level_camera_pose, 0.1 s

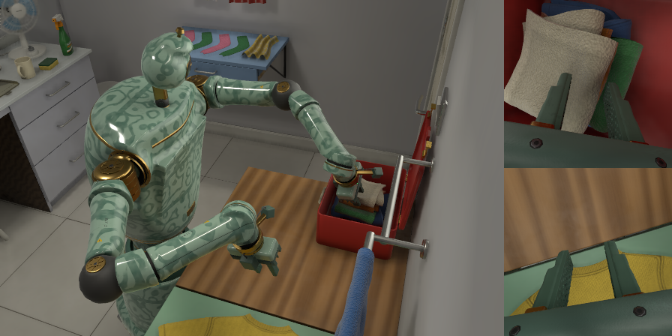R 1 874 724, 28 95 17, 90 -20 -39, 34. L 286 922 1034, 38 87 32, -33 45 -83, 35. Base. Camera 1026, -2 61 79, 100 4 0
R500719431528595517590480461034 L571730508538587532467545417035 B500500500

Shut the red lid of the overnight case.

L571730507536590526466538414043
